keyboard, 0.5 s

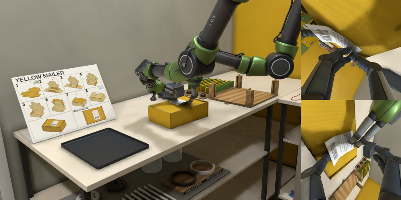R 143 366 1386, -30 69 66, -42 -71 56, 106, tips 0 -60 147, 12 63 147, -12 63 147. L 100 413 1440, 78 58 23, -56 49 66, 0, tips 0 4 144, 12 -9 147, -12 -4 146. Base. Camera 1306, -1 28 96, 100 5 0

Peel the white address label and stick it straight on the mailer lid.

R> d1 r1 z5 thumb 0 -1 -1 L> thumb 0 -3 -1 index 0 3 0 middle 0 2 -1
